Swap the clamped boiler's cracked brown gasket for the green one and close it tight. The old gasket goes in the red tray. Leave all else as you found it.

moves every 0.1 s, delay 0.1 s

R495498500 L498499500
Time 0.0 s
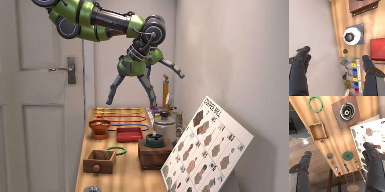C513 R489574555500600500598500479126t500425646i512574647m488574647e424488556 L520574635547588490414548518126t500575645i512426647m488426647e423519656

R495501496500501499500 L498499497499504499500
R496505490500502497500 L498499492499510497500
R495513479500504495500 L497499486498520494500
R493519469499506492500 L494499479498529492500
R489523461499507491500 L491498476498536490500
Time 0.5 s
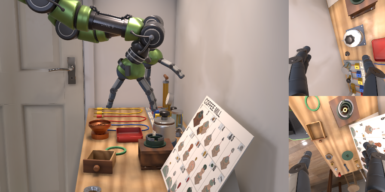C513 R489577551503600500597497477126t500425646i512574647m488574647e422492555 L519574632548586482419551529126t500575645i512426647m488426647e422520655

R485524459498508490500 L488498474498539490500
R482522458498509489500 L484498476500540490500
R479521459498509489500 L482498479501540490500
R475518460498509489500 L479498482502540490500
R471515461497509489500 L477499485504540490500
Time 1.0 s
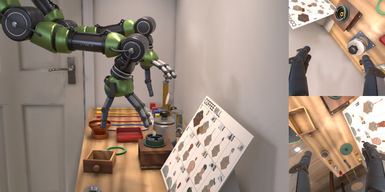C513 R483587534517598497592483465126t500425646i512574647m488574647e408512547 L514573621542579455455561565126t500575645i512426647m488426647e415526656

R467512463496509489500 L475500488505540490500
R463509465496509489500 L474501491507540491500
R459505468496509490500 L473502495508540491500
R457502471496509490500 L473502498509540491500
R455498475496509490500 L473503502511539491500
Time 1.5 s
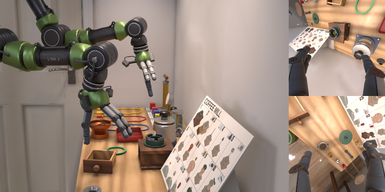C513 R470591518532594489583467455126t500425646i512574647m488574647e387529545 L504574617522579443507557582126t500575645i512426647m488426647e408531656

R454495478496508490500 L474502504512538491500
R453492481496508491500 L474503508513538491500
R453489483496508491500 L475503511514538491500
R452486487495508492500 L477503515516537491500
R452483490495508492500 L479502518517536491500
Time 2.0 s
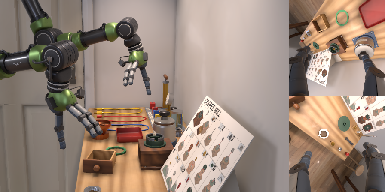C513 R451589509543588480571454448126t500425646i512574647m488574647e365539548 L493575619503588452558538572126t500575645i512426647m488426647e400535657

R452481493495508492500 L481501520519536492500
R453479494495508492500 L483500522520536492500
R454477497495507493500 L486499524521535491500
R455475499495507493500 L488497526522534491500
R460477500496506494500 L491495525520530492500
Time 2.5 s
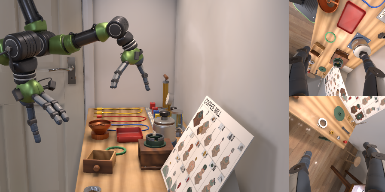C513 R432580505550581469559442444126t500425646i512574647m488574647e345544557 L486576628496598479591512540126t500575645i512426647m488426647e392538659

R467480501497505495500 L493494521517524494500
R478486501498503497500 L496496515512516496500
hold
R496497501
hold
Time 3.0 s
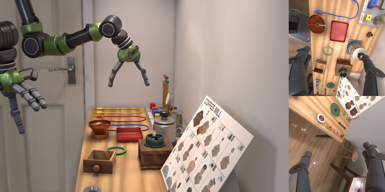C513 R421574505552577463553437443126t500425646i512574647m488574647e334544564 L484574636500600500599500514126t500575645i512426647m488426647e387540660

hold
L498499501
hold
hold
R498499501
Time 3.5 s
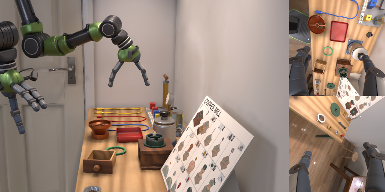C513 R421574505552577463553437443126t500425646i512574647m488574647e334544564 L484574636500600500599500514126t500575645i512426647m488426647e387540660

hold
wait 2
B501500500
B509500500
B522499500
B535498500
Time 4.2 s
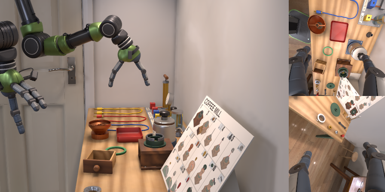C513 R421573505552577463553437443126t500425646i512574647m488574647e335544564 L484574636500600500599500514126t500575645i512426647m488426647e388540660

B543497500
B545498500
B541498500
B530499500
B515499500
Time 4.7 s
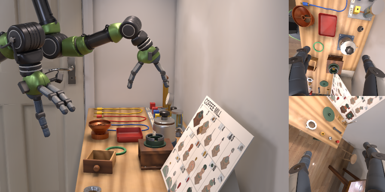C513 R443574500552577464553437443126t500425646i512574647m488574647e354544559 L505575630499600500599501514126t500575645i512426647m488426647e407540655

hold
hold
hold
hold
hold
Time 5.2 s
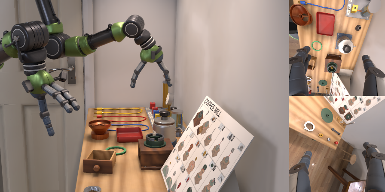C513 R443573500553577463553437443126t500425646i512574647m488574647e357544558 L506574630500600500599500514126t500575645i512426647m488426647e410540654

hold
hold
hold
hold
hold
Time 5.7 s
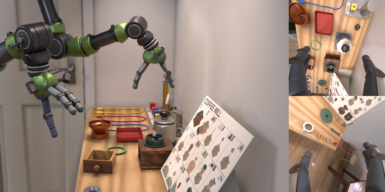C513 R446574499552577463553437443126t500425646i512574647m488574647e358544558 L508575629499600500599501514126t500575645i512426647m488426647e411540654

hold
hold
L509510497500503500500t500493500i500507500m500507500
L516521495500506500500t500488500i500512500m500512500
R498499501 L523533492500510500500t500488500i500512500m500512500
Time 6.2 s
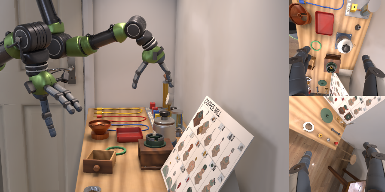C513 R445574499552577463553437443126t500425646i512574647m488574647e358544558 L508575629500600500599500514126t500574646i512427647m488427647e411540654

L526540491500511500500t500489500i500511500m500511500
L523544492500512499500t500489500i500511500m500511500
L518545495500511499500t500489500i500511500m500511500
L510540497500509499500t500489500i500511500m500511500
L504532499499507499500t500489500i500511500m500511500
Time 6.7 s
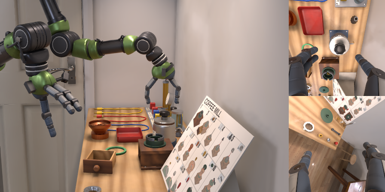C513 R445574499552577463553437443126t500425646i512574647m488574647e357544558 L518591626499600501600501498092t500555646i512446647m488446647e418537652

L500524500499506499500t500489500i500511500m500511500
L498518501i500506500m500506500
L498511501500503500500t500499500i500502500m500502500
Lt500494499i500505499m500505499
Lt500483497i500513498m500513498
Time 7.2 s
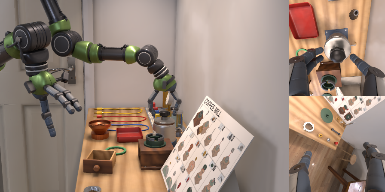C513 R445574499552577463553437443126t500425646i512574647m488574647e357544558 L519602626500600500600500490067t500542646i512458647m488458647e419537652

Lt500496500i500503500m500503500
Lt500504500i500497500m500497500
Li500494501m500494501
hold
hold
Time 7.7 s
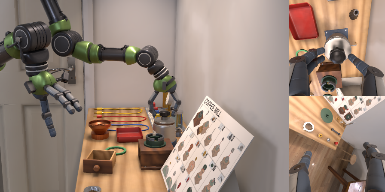C513 R445574499552577463553437443126t500425646i512574647m488574647e357544558 L519603626499600500599501490061t500539645i512461646m488461646e419537652

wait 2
Lt500495500i500505500m500505500
hold
Lt500495500i500505500m500505500
Lt500495500i500505500m500505500
Lt500495500i500505500m500505500
Lt500495500i500505500m500505500
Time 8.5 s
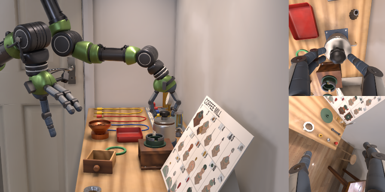C513 R445574499552577463553437443126t500425646i512574647m488574647e357544558 L519603626499600500599501490053t500535645i512465647m488465647e419537652

Lt500496500i500505500m500505500
Lt500496500i500505500m500505500
Lt500496500i500505500m500505500
Lt500501500i500505500m500505500
Lt500501500i500505500m500505500
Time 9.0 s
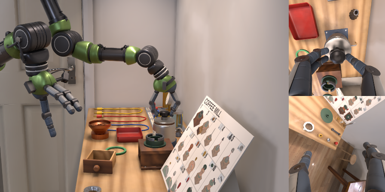C513 R445574499552577463553437443126t500425646i512574647m488574647e357544558 L519603626499600500599501490040t500530645i512473647m488473647e419537652

L498499501i500505500m500505500
Li500501500m500505500
Lm500505500
Lm500505500
Lt500494499i500506499m500505499
Lt500483495i500514495m500512495
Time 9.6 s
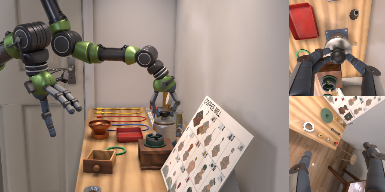C513 R445574499552577463553437443126t500425646i512574647m488574647e357544558 L519602626499600500599501490037t500531645i512476647m488479647e419537652

Lt500473490i500521492m500520491
L500499500500496499500
L500498500500488499500t500476492i500518494m500518493
L500498500500474499500t500474491i500521493m500521492
L500498500500458500500t500471488i500523491m500524490
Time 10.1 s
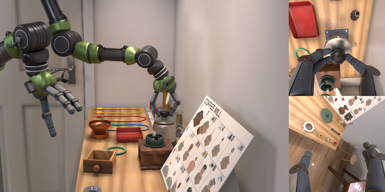C513 R445574499552577463553437443126t500425646i512574647m488574647e357544558 L519603626500600500600500496032t500528644i512478646m488480646e419537652

L500498500500445500500t500470487i500524490m500525489
L499498500500438500500
L499498501501435499500t500470488
L499498501501435499500
L498498501501435499500t500473490i500522492m500522491
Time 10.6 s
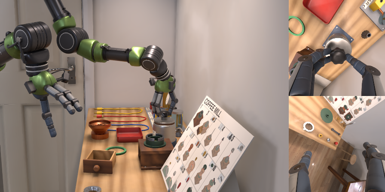C513 R445574499552577463553437443126t500425646i512574647m488574647e357544558 L519603625499600499573501569032t500528644i512479646m488481646e426533646

L498498501501435500500t500476491i500519493m500520492
L498498501501436500500t500477492m500519492
L497499501501436501500t500476491m500520492
L497498501501447500500t500473490i500522492m500522491
L496498501501466501500t500470488i500524491m500524490
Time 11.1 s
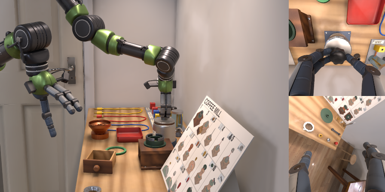C513 R445574499552577463553437443126t500425646i512574647m488574647e357544558 L520603625500600500489500599032t500528644i512479646m488481646e443520639

hold
hold
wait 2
Lt500484495i500513496m500513495
L496498501t500501500i500501500m500501500
Lt500502500i500499500m500499500
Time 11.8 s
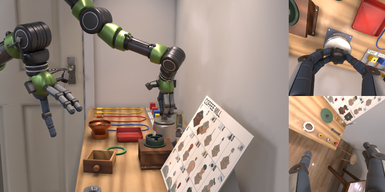C513 R445574499552577463553437443126t500425646i512574647m488574647e357544558 L520603626500600501468499595032t500528644i512478646m488480646e451513637

L496499500499504500500t500503500i500498500m500498500
L496499500499521500500t500503500i500497500m500497500
L497500500499541500500t500508501i500489500m500489500
L498500501499557500500t500516501i500481500m500477499
L499499501500563500500t500523501i500475500m500470499
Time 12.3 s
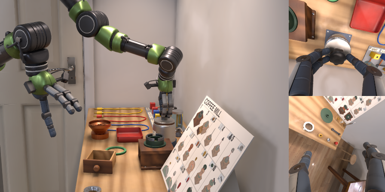C513 R445574499552577463553437443126t500425646i512574647m488574647e357544558 L519602625500600500487500599042t500533645i512473647m488475647e446518638

L499499501500565499500t500525501i500475500m500473500
L498499501500565499500t500515500m500483500
L498500501500565499500t500506500m500493500
L499499501500564499500t500500499
L499499501500564499500
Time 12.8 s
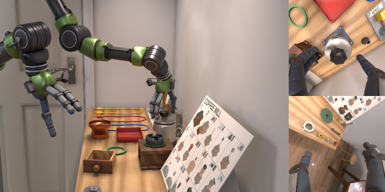C513 R445574499552577463553437443126t500425646i512574647m488574647e357544558 L519602625499600500571501570100t500560646i512444647m488443647e428532645

L497499502500561499500i500499500
L485501502500544499500
L473502504
L469502510
L472501516
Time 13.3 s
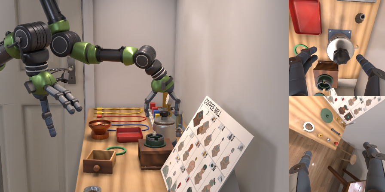C513 R445574499552577463553437443126t500425646i512574647m488574647e357544558 L516603626500600500600500503100t500559645i512442647m488442647e416538652

L476500518
L475500515t500497501
L473500506t500493502
L471500496t500490503
L474500485t500488503
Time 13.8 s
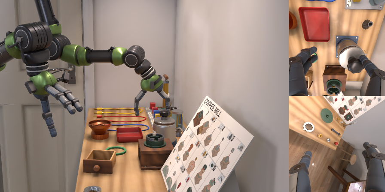C513 R445574499552577463553437443126t500425646i512574647m488574647e358544558 L506603632500600500600500503108t500567644i512442647m488442647e405542656

L481500475t500487503
L493500469t500490502
L505501469500503501500t500496500
L515500477t500501499
L521499485t500505499
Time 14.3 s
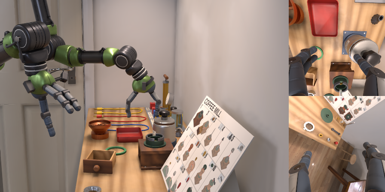C513 R444573499552577463553437443126t500425646i512574647m488574647e358544558 L499603623500600500600500503092t500552647i512442647m488442647e402542655

L523499497t500508499
L524498507t500509499
L521498517t500510498
L516499524t500510498
L505499530
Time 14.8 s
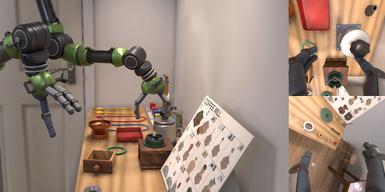C513 R444574499552577463553437443126t500425646i512574647m488574647e357544558 L508603620500600500600500500098t500557646i512442647m488442647e411540652

L495499529
L484499525t500499500
L477499518t500496501
L473500507t500494501
L472500497t500491502
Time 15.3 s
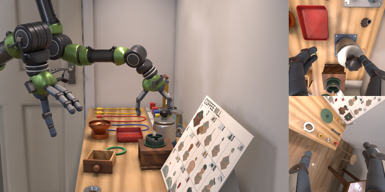C513 R445574499552577463553437443126t500425646i512574647m488574647e357544558 L507603631500600500600500502109t500568643i512442647m488442647e407541656

L475500485t500489503
L481499476t500486503
L492499469t500489502
L503500467t500495501
L514500474
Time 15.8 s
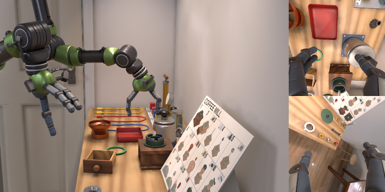C513 R444573500552577463553437443126t500425646i512574647m488574647e358544558 L499603627501600500600499504094t500553646i512442647m488442647e401542657

L521499484t500504500
L524499496t500505499
L524499507t500507499
L520498517t500508499
L515499523t500508499
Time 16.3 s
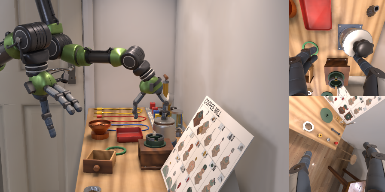C513 R445574499552577463553437443126t500425646i512574647m488574647e358544558 L507603619500600500600500501094t500553646i512442647m488442647e409540652

L508499522t500505499
Lt500501499
hold
Lt500498500
Lt500496501
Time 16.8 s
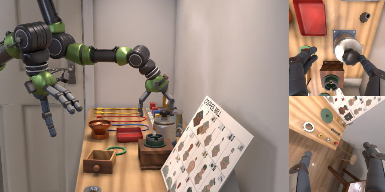C513 R445574499552577463553437443126t500425646i512574647m488574647e357544558 L511602626500600500600500501104t500564644i512442647m488442647e412540653

Lt500495501
L497500505t500494501
L493499513t500494501
L487499518t500494501
L479499518t500493502
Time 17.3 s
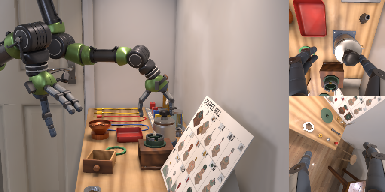C513 R445574499552577463553437443126t500425646i512574647m488574647e357544558 L511602627500600500600500502103t500563644i512442647m488442647e411540654

L474500511t500491502
L470500502t500489502
L472499490t500487502
L478499479t500488502
L488500472
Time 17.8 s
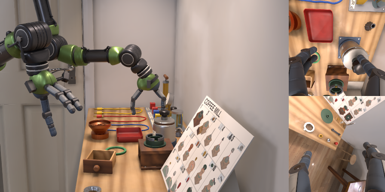C513 R445573500552577463553437443126t500425646i512574647m488574647e357544558 L502602632500600500600500504100t500559645i512442647m488442647e402542657

L499500470
L509500475t500503500
L517499482t500506500
L521499492t500508499
L525498501t500510499
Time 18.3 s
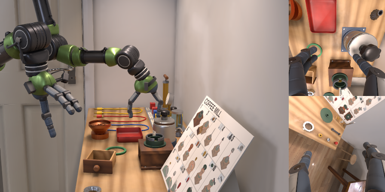C513 R445574499552577463553437443126t500425646i512574647m488574647e358544558 L501602620500600500600500502092t500551647i512442647m488442647e404541654

L524498512t500511498
L520498521t500511498
L511499528t500509498
L500499530
L489499527t500501499
